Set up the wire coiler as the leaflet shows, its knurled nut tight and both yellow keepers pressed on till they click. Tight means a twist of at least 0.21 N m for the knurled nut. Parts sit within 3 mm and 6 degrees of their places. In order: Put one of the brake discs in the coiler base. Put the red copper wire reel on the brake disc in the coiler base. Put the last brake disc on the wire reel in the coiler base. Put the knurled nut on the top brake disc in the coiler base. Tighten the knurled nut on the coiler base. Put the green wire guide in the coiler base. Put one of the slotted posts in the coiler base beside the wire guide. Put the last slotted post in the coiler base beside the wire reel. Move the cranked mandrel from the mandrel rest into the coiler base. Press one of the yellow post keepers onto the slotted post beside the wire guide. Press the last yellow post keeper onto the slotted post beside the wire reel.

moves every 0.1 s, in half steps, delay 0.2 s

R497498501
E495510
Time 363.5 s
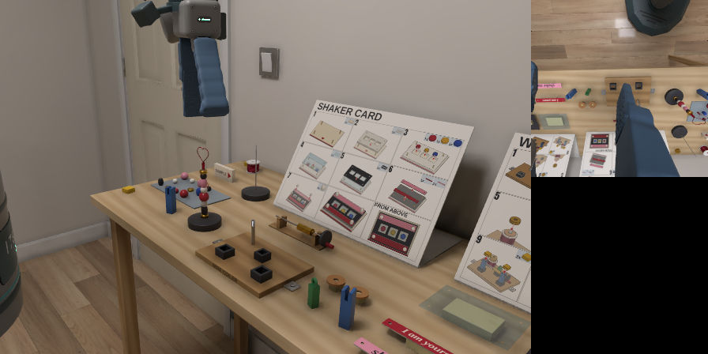C519 R475534411499600500461499592090e392424412

E483534
E465568
E448601
E437624
E433631
E439621
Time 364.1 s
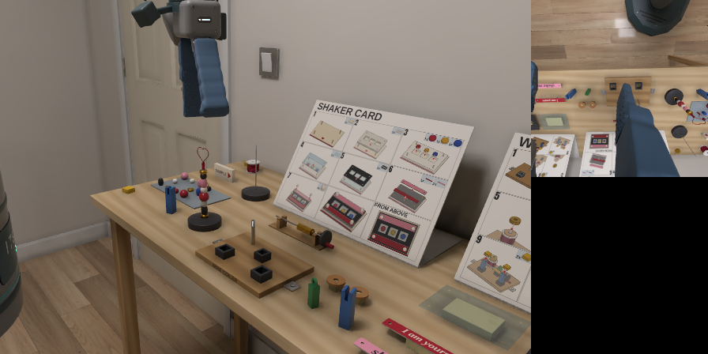C519 R475534411499600500461499592090e392424412

E452594
E471558
hold
hold
hold
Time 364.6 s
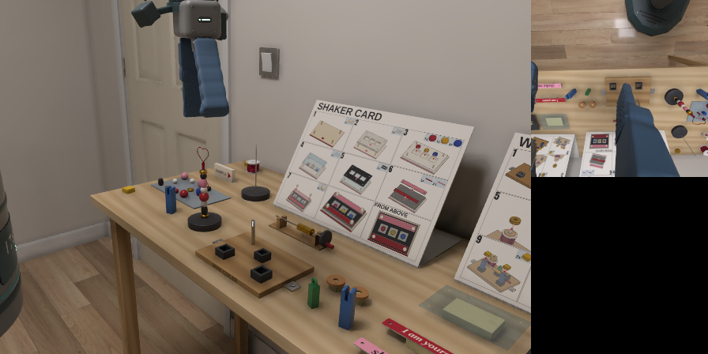C519 R475534411499600500461499592090e392424412

hold
hold
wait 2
R497506501e502510501
R497522501e502526501
R496538500e504540502
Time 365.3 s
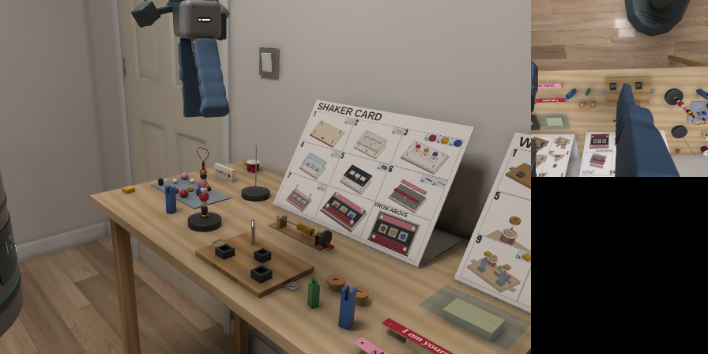C519 R475535411499600500461499592090e392424412

R497550501e506546501
R497552501e506546501
R497546501e504546500
R497540501e502544501
R497540501e502544501
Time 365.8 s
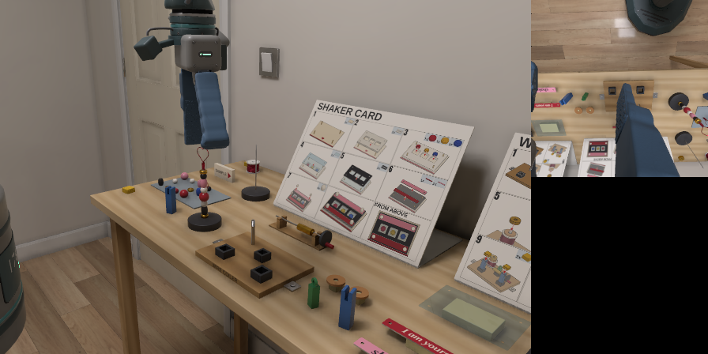C519 R475548411499600500461499592090e392435412

R497540501e502544501
R497540501e502544501
R497536501e500544500
R497524501e496538500
hold
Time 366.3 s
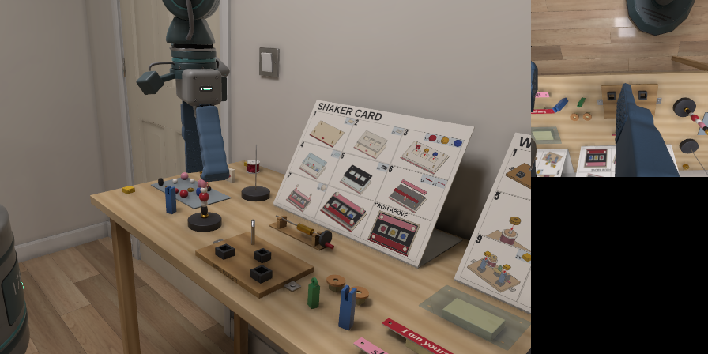C519 R475559411499600500461499592090e392447412

hold
hold
hold
hold
B502501500
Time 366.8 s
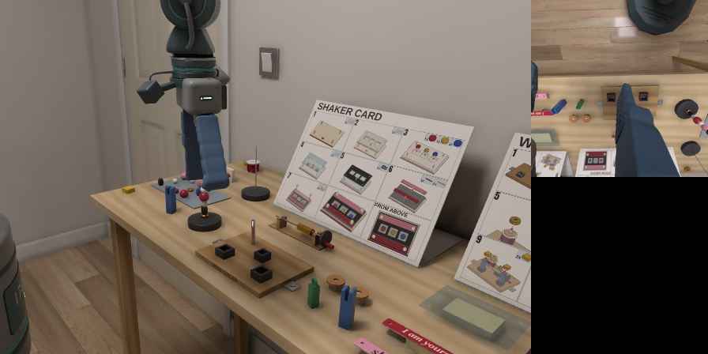C519 R475559411499600500461499592090e392449412

B511504500
B526508500
B540513500
B549516500
B552518500
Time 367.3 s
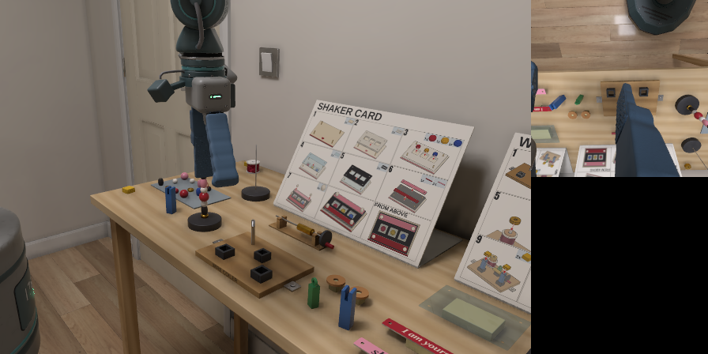C519 R482559417500600501461499592090e399449419

B548516500
B538513500
B524508500
hold
hold
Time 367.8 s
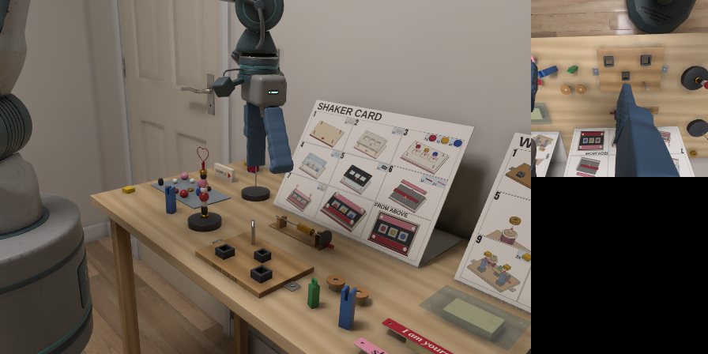C519 R499560433499600500461499592090e415449434

hold
hold
hold
hold
hold
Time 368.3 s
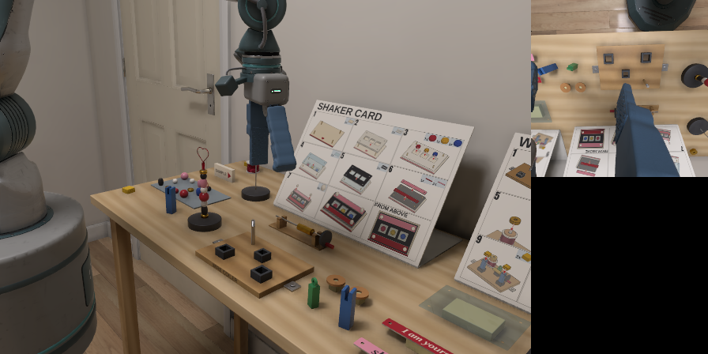C519 R499559433499600500461499592090e416449434

R508518497500508500460
R521542492500516500500
R536568485502524501500
R547576481503530499500
R553572479503536499500
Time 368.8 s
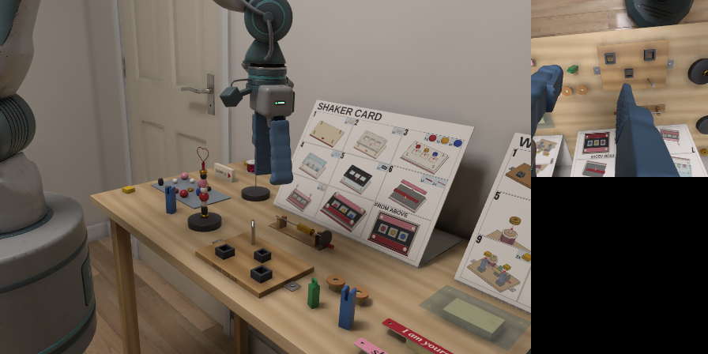C519 R505570431499600501473498596050e424452433

R555556478502538499500
R555536477502538498500
R554522477502538498500
R554508479502538498500
R555502479502538498500
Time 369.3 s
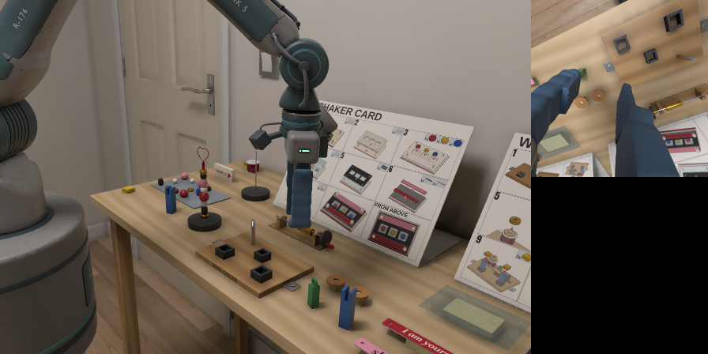C519 R519582425499600504507496600050e440462430

R555498477501538496500
R554498477501536496500
R554496479501536498500
R557502480501538497500
R554522479501538497500
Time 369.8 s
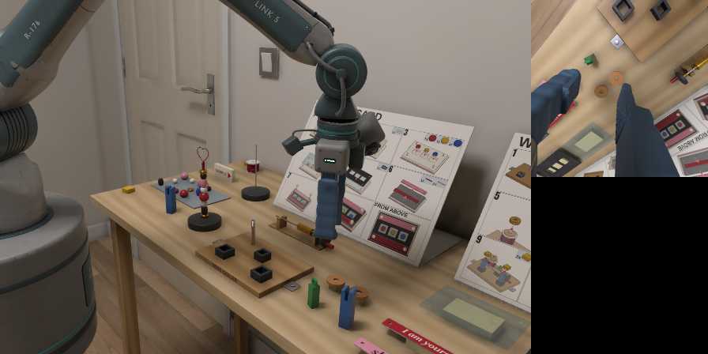C519 R533582419502600505536494593050e449470426

R551546480501534497500
R535572485501524497500
R520584493500514497500
R506576498
R500558500
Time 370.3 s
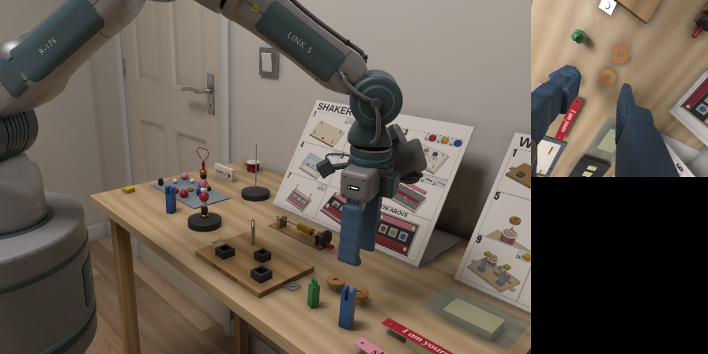C519 R544598415503600506559493580050e460482423

R496530501499500498500
R496508501
hold
hold
hold
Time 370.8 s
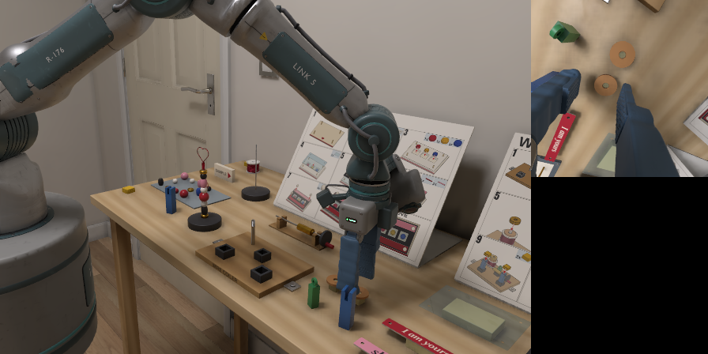C519 R544604414504600505559493580050e463486423

hold
hold
R497494503
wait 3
R500516500
R501532502
R500536500
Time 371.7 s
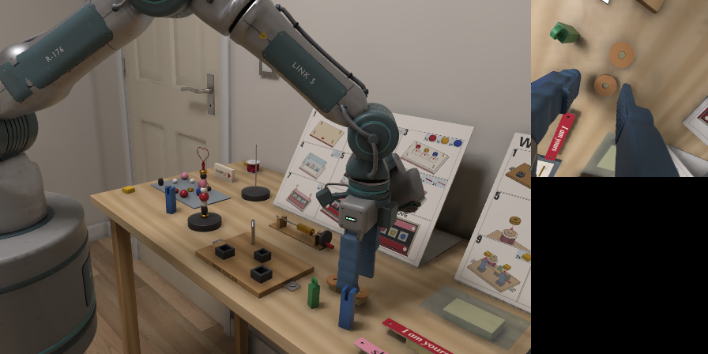C519 R544604415504600505559493580050e463486423

R497524500
R493512498
R495504497
hold
hold
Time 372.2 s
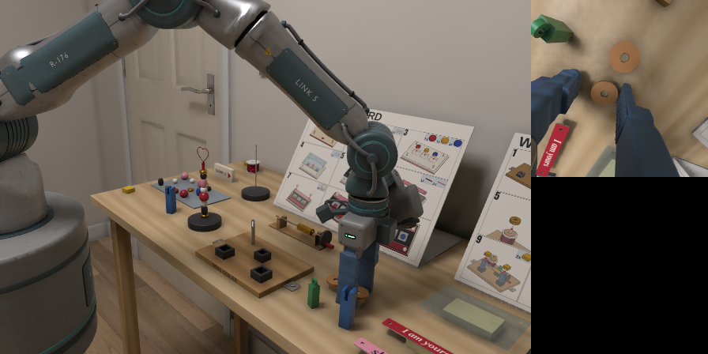C519 R544611414504600505559493580050e465490422

R498496501500500500460
R498496501500500500460
R498496501500500500460
R497496500500500500460
R496496501500500500490
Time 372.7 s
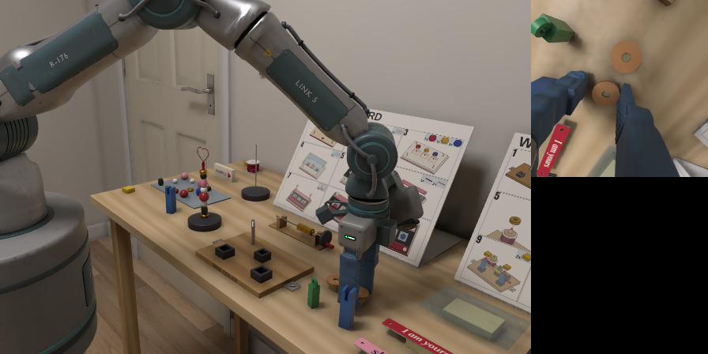C519 R544611414504600505559493580032e466490422

R496498501500500500490
R498494501500500500490
R498480501
R498464501
R496454501
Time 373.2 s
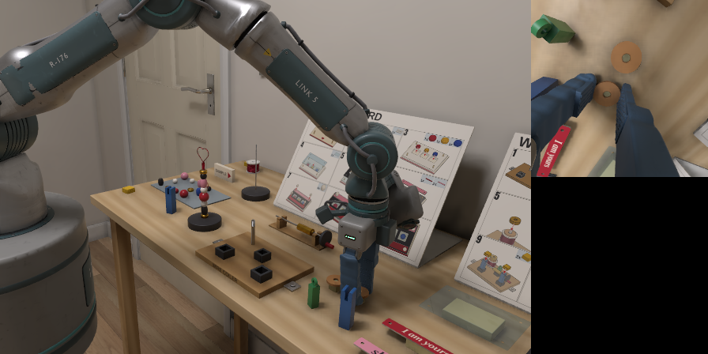C519 R544609414504600506559493580032e465489422

R497458500
R498472501
R498488501
hold
hold
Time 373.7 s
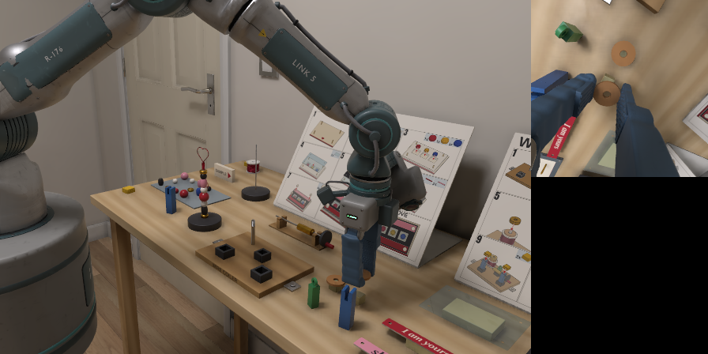C519 R544602414504600506559493580032e463486423

R481486515
R464472535
R445458556
R432458569500500500500
R426462577
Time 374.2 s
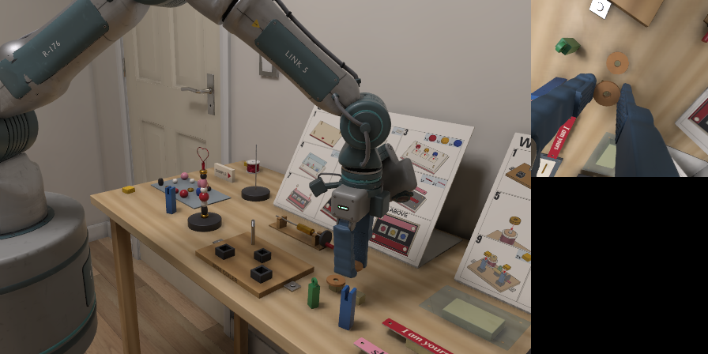C519 R537597422504600505559493580032e458479426

R423472579
R423482579
R424492578
R428496573
R432500569
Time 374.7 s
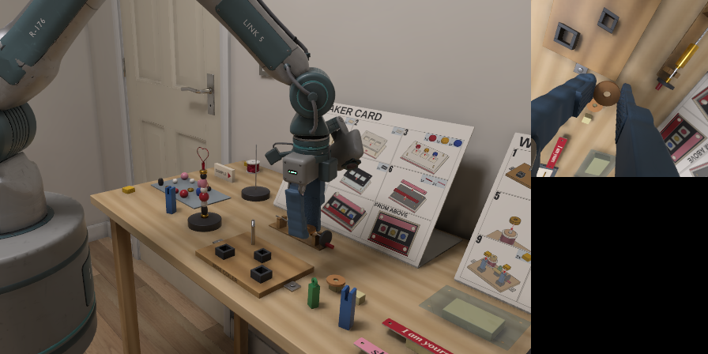C519 R519592440504600505559493580032e444465436

R439500561
R445502556
R457502543
R469502531
R483500517
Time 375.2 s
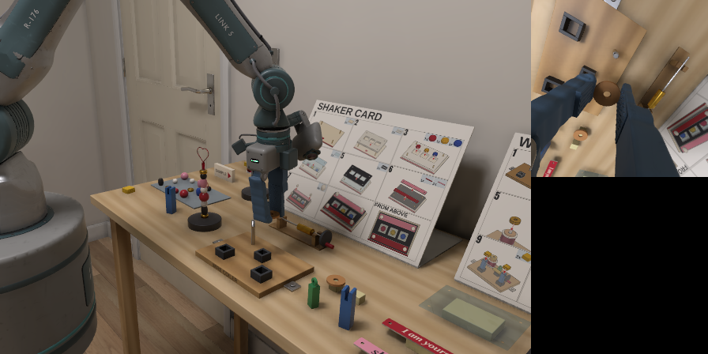C519 R505593455504600505560494580032e436460443

hold
hold
hold
hold
R488502505
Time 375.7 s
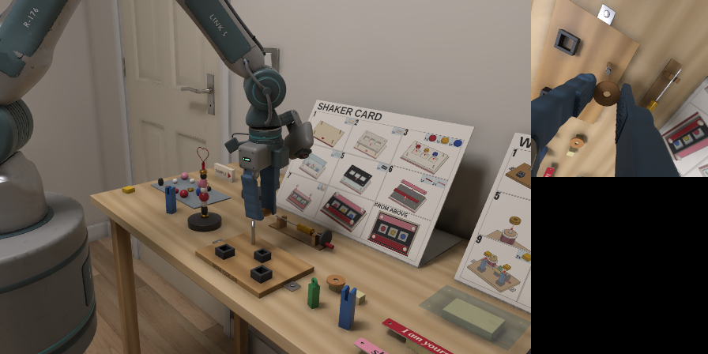C519 R503593457504600505559493580032e436460444

R478508508
R473514512500500497500
R475518510
R484520508
R493520504501500502500
R497516500
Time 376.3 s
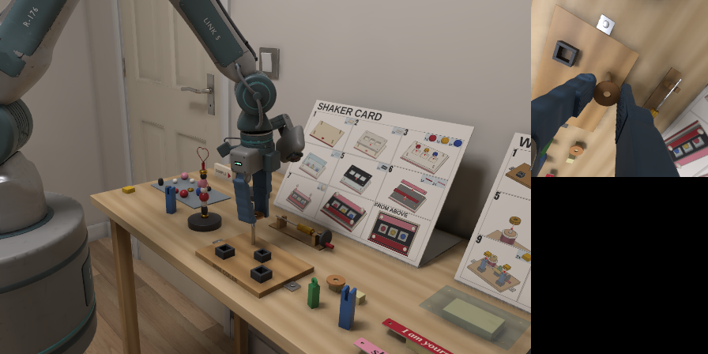C519 R498597459505600505559493580032e435460445

R499510498
hold
hold
hold
R497522500
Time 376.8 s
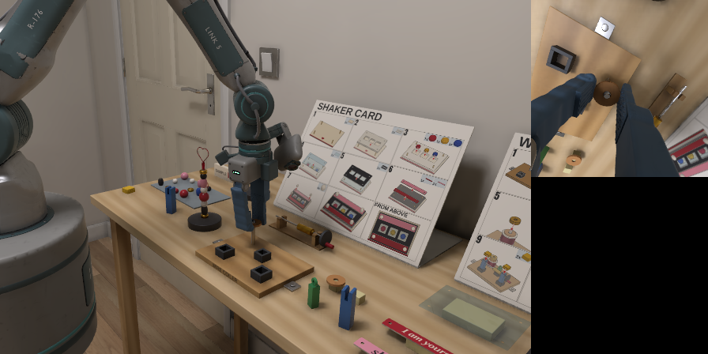C519 R498600460504600506560493580032e437461445

R497544500
R498550501
R500538500
R497520500
hold
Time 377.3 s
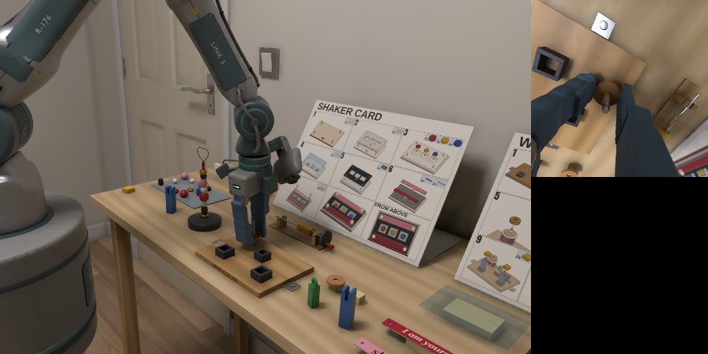C519 R498609460504600506560493580032e443466447

hold
R497498500499500498512
R500498500
R498498501500500500500
hold
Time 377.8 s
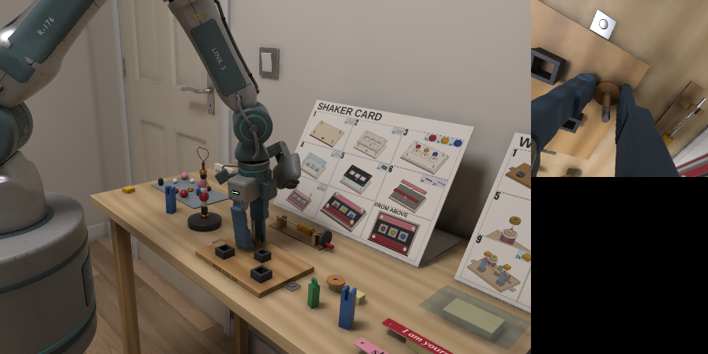C519 R498610460505600505559493580044e444466447

R497496500
R498484501
R501468502
R501442502
R498420504500498500516
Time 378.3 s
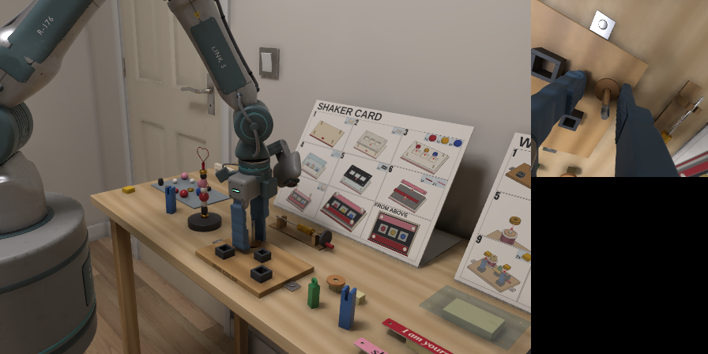C519 R498607460504600506560493580044e442465446

R495412522499492498500
R493416542499484498500
R493426567496472498500
R490434584496466498500
R488440594497462495500
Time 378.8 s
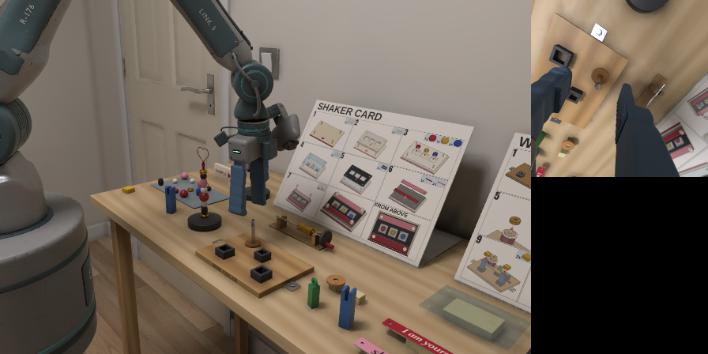C519 R497586470505600504547494588060e429456448

R488440594497462495500
R488442592498462496500
R488446592499462496500
R488456593499462496500
R488466593499462496500
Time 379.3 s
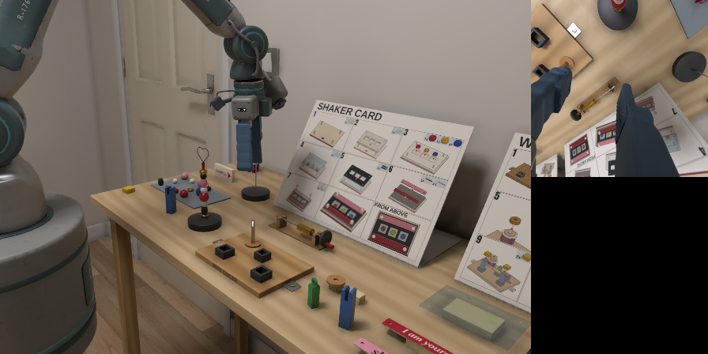C519 R495573492508600503518495598060e421453455

R490478593499462496500
R489486593502462494500
R488492592502462494500
R488496591502462494500
R489498593501462494500
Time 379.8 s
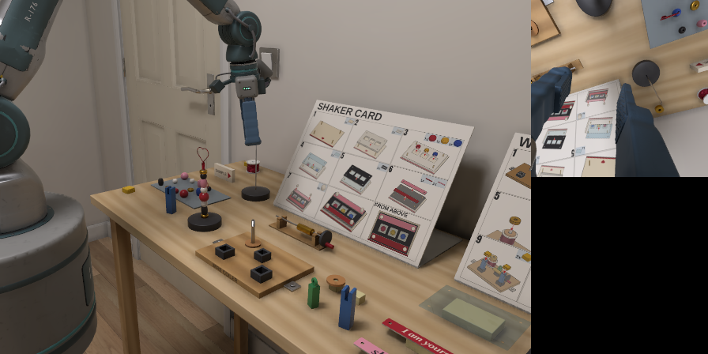C519 R492568519511599506480497598060e419455464

R488498594501462494500
R488498592502462494500
R489496592504462495500
R489498592504462495500
R488502592505462496500
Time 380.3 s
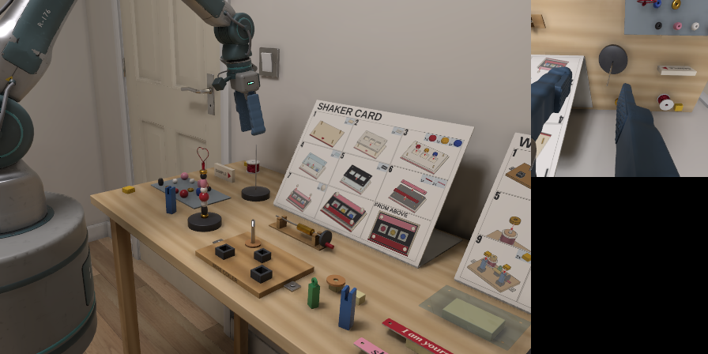C519 R490568541513599510451498587060e421461475

R488512592503462495500
R489524592504462495500
R489540589505464494500
R488552582506466494500
R489562573505470496500
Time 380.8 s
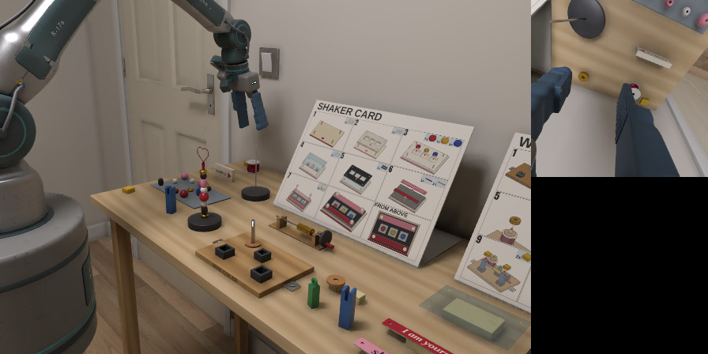C519 R488573565513598516424499565060e424470488

R491570567506472498500
R493574565506472498500
R492572561505474497500
R494560551505480497500
R493544537504484498500
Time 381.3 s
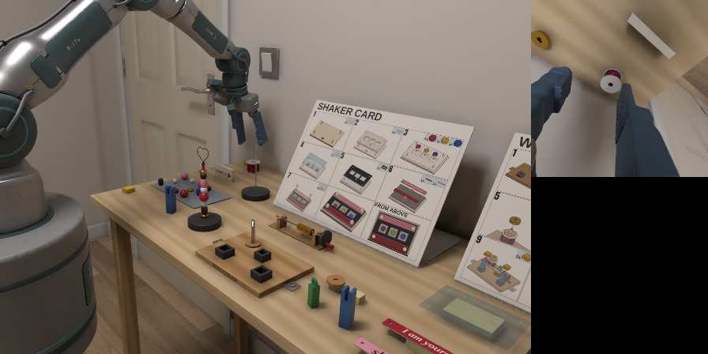C519 R485593585510597522409500542060e428485501

R497522519
hold
hold
R500496496502500499500
hold
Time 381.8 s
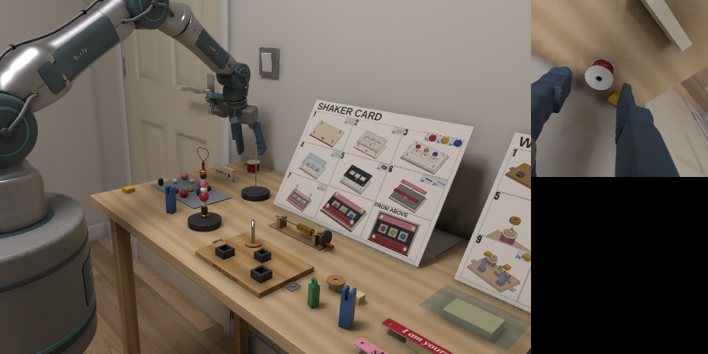C519 R485598589509597524407500537060e430491505

hold
hold
hold
R499496496
R500496494
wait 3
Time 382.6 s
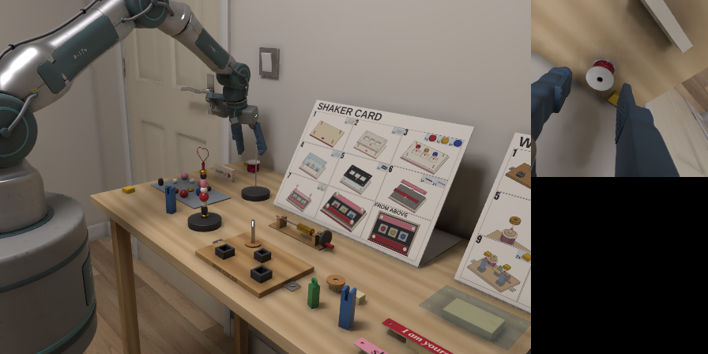C519 R485598589509597524407500537060e430490505

R504518499
R509540501
R512552504
R509548507
R505540507
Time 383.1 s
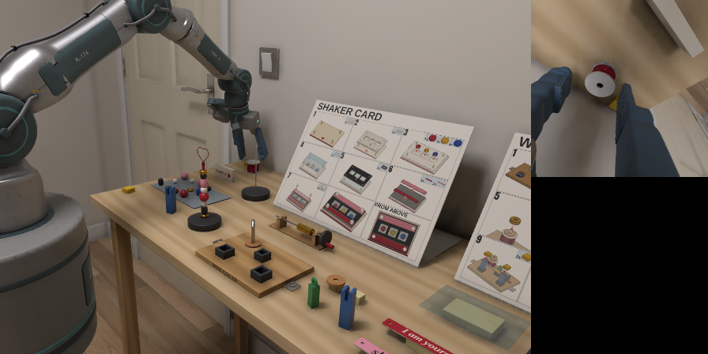C519 R487606590509597524407500537060e432495507

R504532505
R504516500
R506504498
R503496497
hold
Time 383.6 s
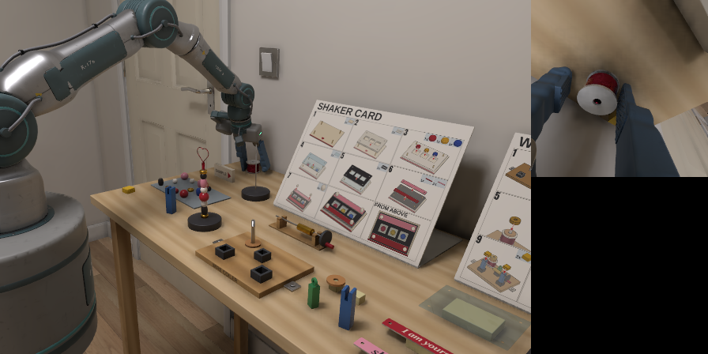C519 R489612591509597524407500537060e434501509

R499496498500500500460
R499496498500500500460
R499496496500500500460
R499496496500500500460
R499494496500500500490
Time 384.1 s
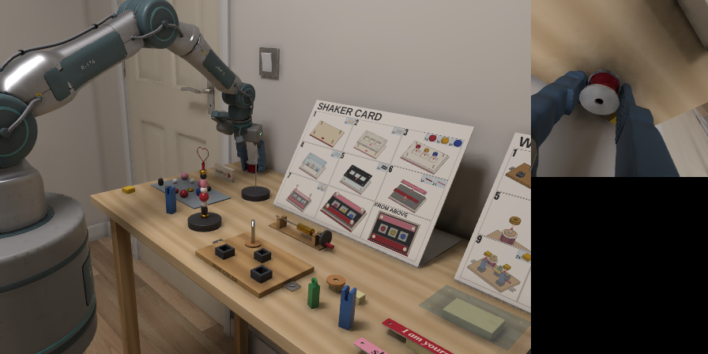C519 R489612591509597524407500537041e434501509

R499480498500500500490
R499462498502500499490
R499452498
R499454496
R499470498
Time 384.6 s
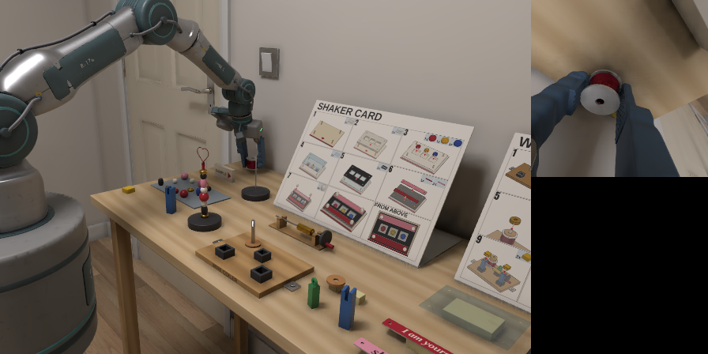C519 R489605591509596525407500537041e433497508

R499486498
hold
hold
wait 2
R499478481
R500458461
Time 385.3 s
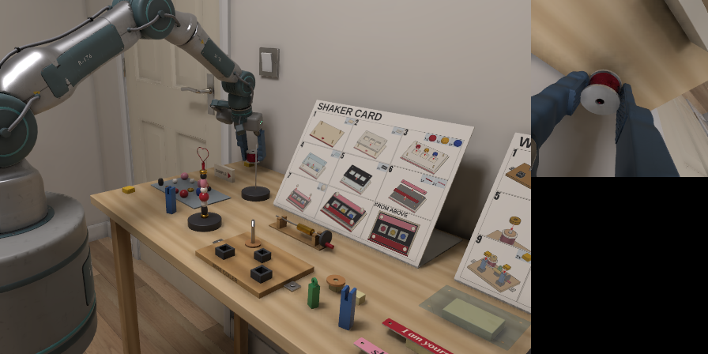C519 R489603591509596525407500537041e432496507

R501434437
R503424426
R503418419
R503418419
R503418419
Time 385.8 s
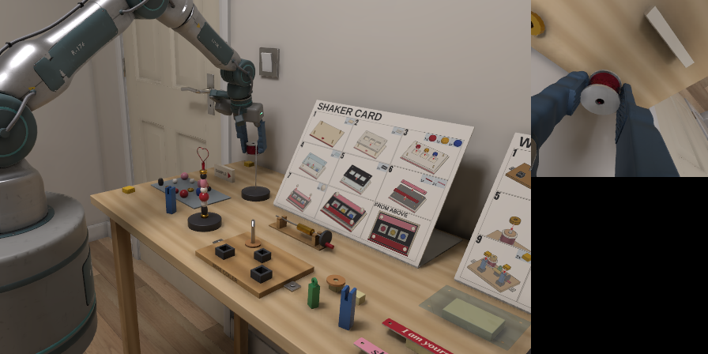C519 R489590578510596525407500537041e430480495

R502418418
R504426411
R504436404
R505452397
R503464392
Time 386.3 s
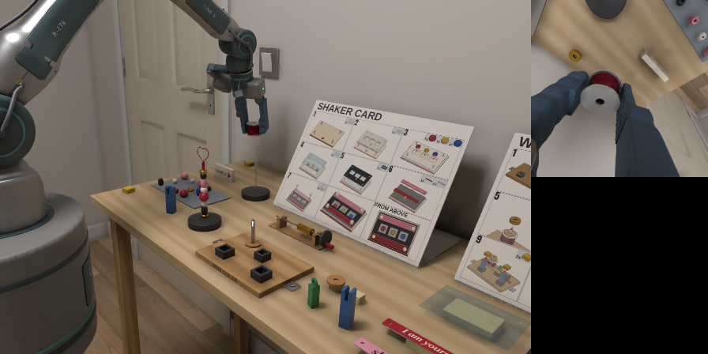C519 R490570554510596525407500537041e424464478

R504478389496500500500
R505488386
R506496386
R504498385
R504498385
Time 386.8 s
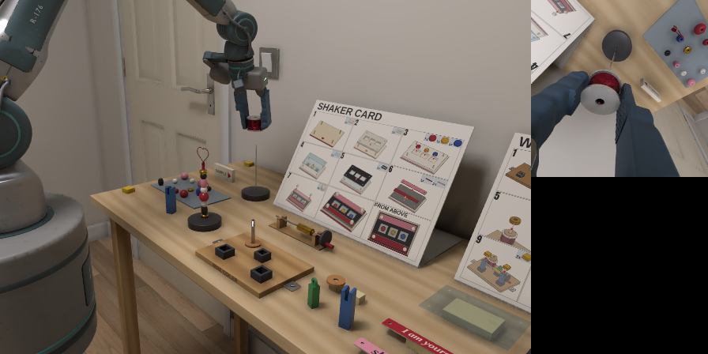C519 R491565529510596524407500537041e418454462

R504498385
R504504387
R504514392
R505528395
R506538402
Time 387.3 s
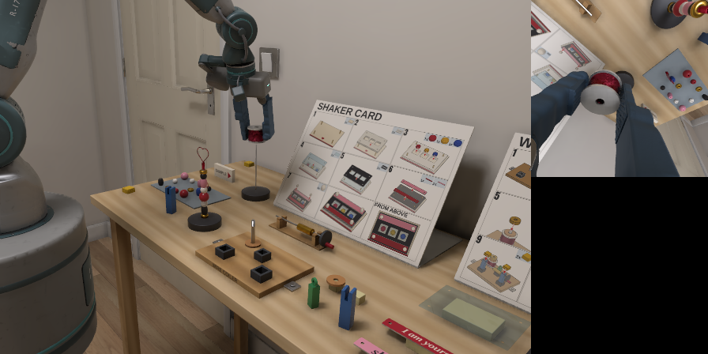C519 R492566498510596525407500537041e415450450

R502550409
R500560416
R502566422
R503566428
R501556440
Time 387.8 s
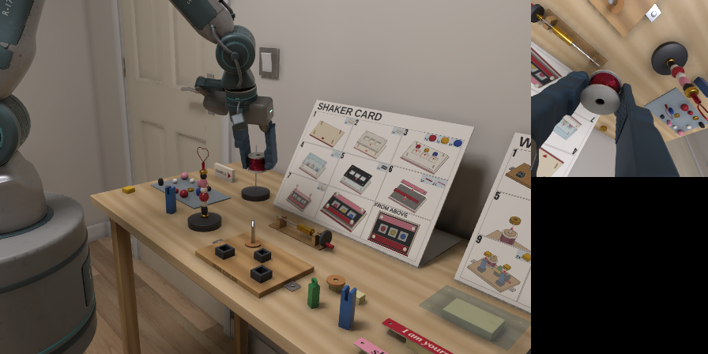C519 R493578477510596525407500537041e421452444

R500542455
R499520475
hold
R496496500
hold
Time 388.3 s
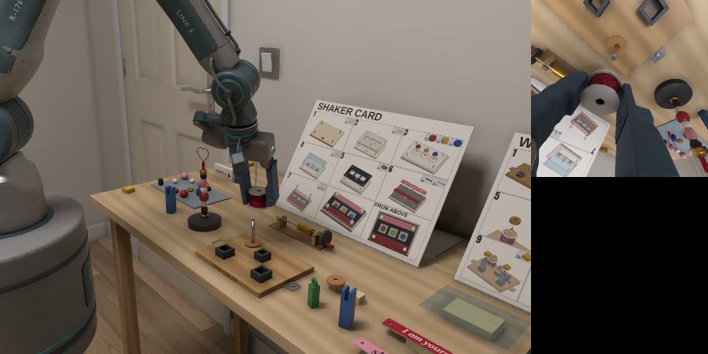C519 R494590465510596524407500537041e427454441

R498498501
hold
R499498503
R497498503
hold
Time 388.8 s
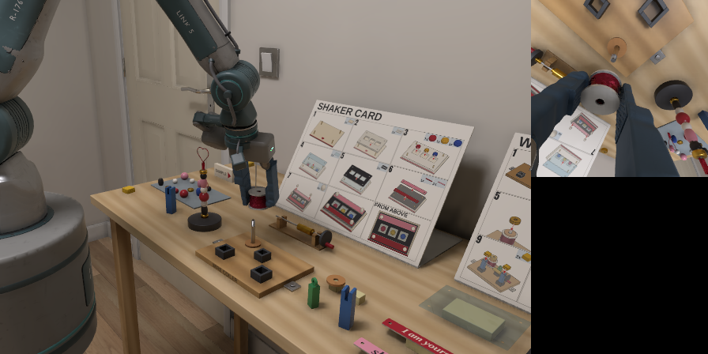C519 R494590466510597524407500537041e427454441

R498498501
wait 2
R494500489
R489506476
R485512467
R485516467
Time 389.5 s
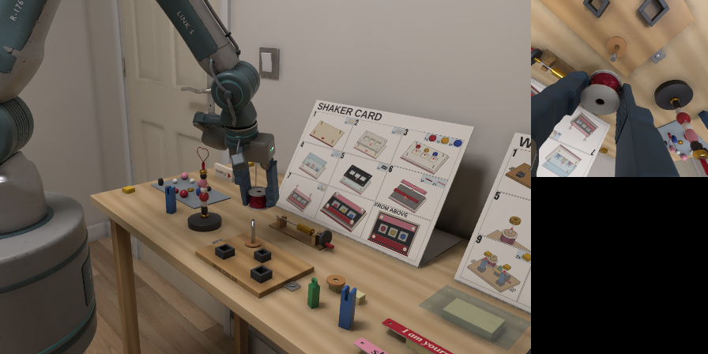C519 R493591464510597524407500537041e428455441

R490518478
R495520491
R497516499498500501500
R498510501
R498504501
